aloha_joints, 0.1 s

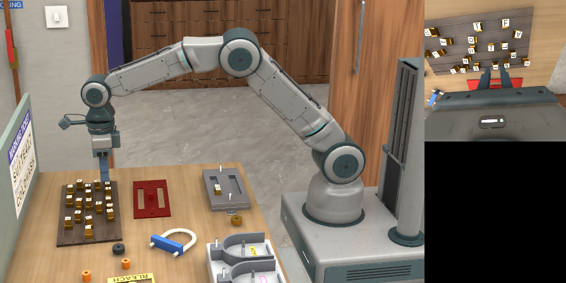R joints 1 37 -9 75 5 68 -12, 654 -68 77, -1 0 -100, 3 -100 0, 21. Torso joints 428. Base. Camera 578 1313 737, -13 -91 -39, -99 14 0
[0.019, 0.654, -0.151, 1.310, 0.093, 1.190, -0.206, 0.19, 0.428, 0.000, 0.000, 0.000]

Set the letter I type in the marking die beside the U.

[0.021, 0.668, -0.149, 1.308, 0.094, 1.171, -0.209, 0.19, 0.428, 0.000, 0.000, 0.000]
